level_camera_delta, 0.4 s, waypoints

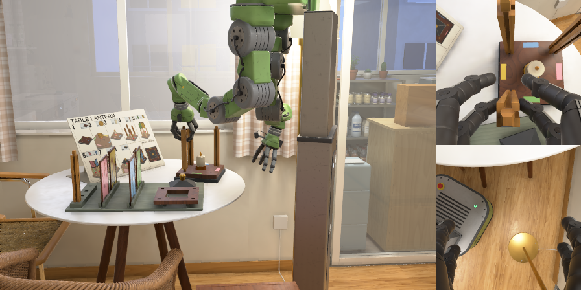R 202 528 2017, -34 94 -8, -23 0 97, 126, tips 18 -74 147, 18 74 147, -18 74 147, -18 -74 147. L -142 373 1924, 5 90 43, 98 5 -21, 31, tips 18 23 147, 18 -23 147, -18 -15 146, -18 19 148. Base. Camera 1295, 0 21 98, 100 0 0

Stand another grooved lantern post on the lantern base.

R500500500500500500500m500500500r500500500 L499501499500500500499t500500500i500500500m500503499r500495499 B500500500
